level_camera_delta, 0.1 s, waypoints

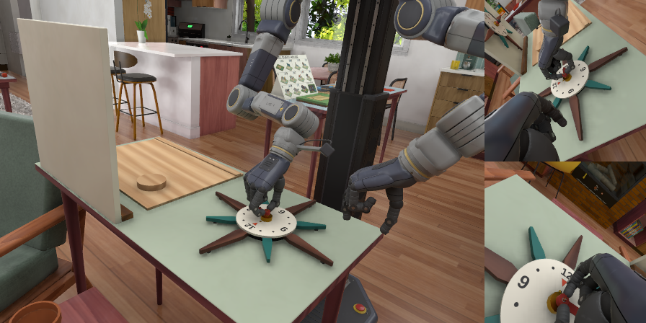R 78 407 704, 0 100 0, -72 0 -69, 4, tips 18 33 106, 18 58 108, 6 45 63, -10 43 57, -22 42 52. L 250 320 553, 0 100 0, 81 0 -58, 35, tips 15 -12 124, 15 -81 126, 7 -44 75, -10 -40 66, -22 -39 60. Base. Camera 1217, 2 37 93, 100 -6 0

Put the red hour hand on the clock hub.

R500500500500500500502t500498500i500502500m500500500r500500501l500500500 L499500500500499500499t500500500i501501500m500500500r500500499l500500500 B499500500
